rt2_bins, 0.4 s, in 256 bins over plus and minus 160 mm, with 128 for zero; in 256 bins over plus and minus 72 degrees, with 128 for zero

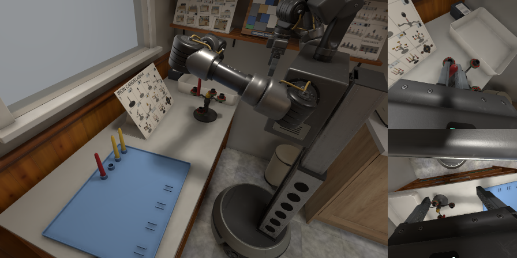R 210 14 462, 0 0 -100, -26 97 0, 110. L 573 -48 295, 54 -45 -71, -64 -76 0, 14. Base. Camera 73 863 766, 37 -67 -64, -84 -54 8

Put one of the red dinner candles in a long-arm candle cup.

0 128 128 128 128 128 128 0 123 52 134 128 128 122 239 128 128 128
